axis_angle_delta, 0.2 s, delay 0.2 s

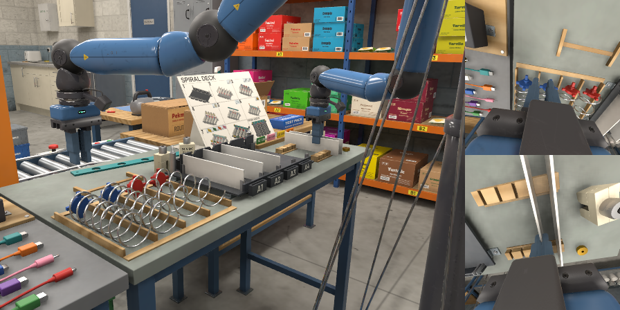R 406 -317 899, 0 -1 -100, 0 -100 1, 3. L 590 482 971, 0 0 -100, 1 -100 0, 17. Base. Camera -222 920 1219, 61 -74 -27, -77 -64 1

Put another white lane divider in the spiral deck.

right position: 0.0 0.1 3.9; gripper: 0.0
left position: 0.0 0.0 0.0
base: 0.0 0.0 0.0
